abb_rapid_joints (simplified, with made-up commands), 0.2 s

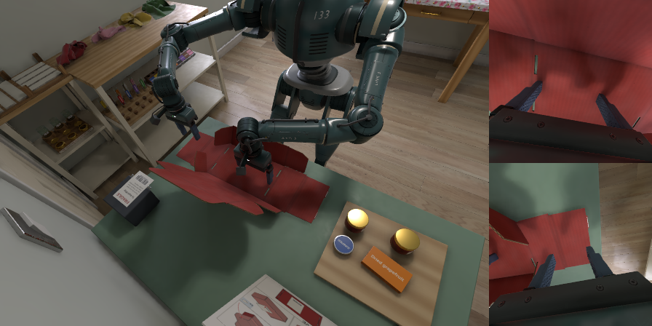R joints 80 49 -82 92 86 -88 41, 498 -249 74, 0 7 -100, 2 -100 -7, 59. L joints 68 13 -74 77 67 -95 60, 500 32 15, 0 0 -100, 0 -100 0, 103. Torso joints 390. Base. Camera 855 338 704, -43 -42 -80, -55 82 -14
T_ROB_R: MoveAbsJ [79.7,49.1,-81.8,92.0,86.2,-88.2,41.4], v10, fine, tool0;
T_ROB_R: g_MoveTo 59.1;
T_ROB_L: MoveAbsJ [67.9,13.5,-74.4,77.3,66.8,-94.6,59.7], v10, fine, tool0;
T_ROB_L: g_MoveTo 103.1;
Set_torso [390.2];
Set_base [0.0,0.0,0.0];

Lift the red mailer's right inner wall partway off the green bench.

T_ROB_R: MoveAbsJ [76.5,50.1,-84.6,89.5,84.3,-82.7,38.1], v300, fine, tool0;
T_ROB_L: MoveAbsJ [66.6,13.5,-75.0,76.3,66.4,-92.9,58.8], v50, fine, tool0;
Set_base [-0.1,-0.1,0.0];
